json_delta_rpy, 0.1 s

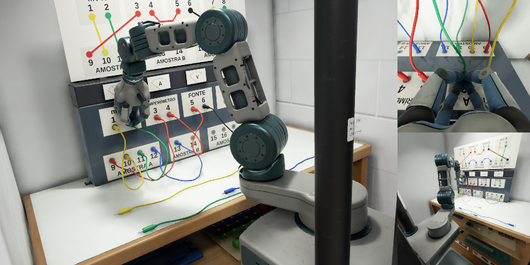R 671 204 202, 50 -1 -86, 62 70 35, 1, tips 0 -12 157, 13 0 157, 0 8 156, -9 0 155. Base. Camera -341 549 441, 83 -49 -28, -53 -84 -10

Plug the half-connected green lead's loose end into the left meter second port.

{"arm": {"position": {"x": 2.5, "y": -0.3, "z": 0.0}, "rotation": {"roll": 0.1, "pitch": -0.7, "yaw": 0.1}, "grip": 0.00}}
